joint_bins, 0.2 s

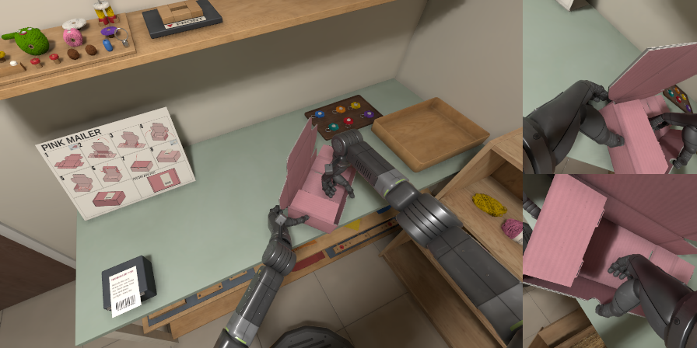R joints 66 11 -44 27 46 -89 -26, 559 -242 862, -56 -32 -77, 61 47 -64, 71, tips 15 3 125, 21 89 125, 4 89 125, -13 90 122, -28 91 108. L joints 26 11 -48 90 -4 -46 126, 539 -53 877, 41 -82 -40, -78 -54 32, 76, tips 12 5 123, 21 -76 125, 4 -95 125, -12 -100 122, -28 -82 109. Torso joints 354. Base. Camera 169 130 1640, 58 -13 -80, -28 -96 -4

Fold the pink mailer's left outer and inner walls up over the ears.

128 128 128 128 128 128 128 214 128 128 128 128 129 128 128 129 128 128 128 128 128 128 128 128 129 128 129 130 128 128 202 128 128 128 128 122 129 128 128 128 128 128 128 128 128 128 128 128 128 128
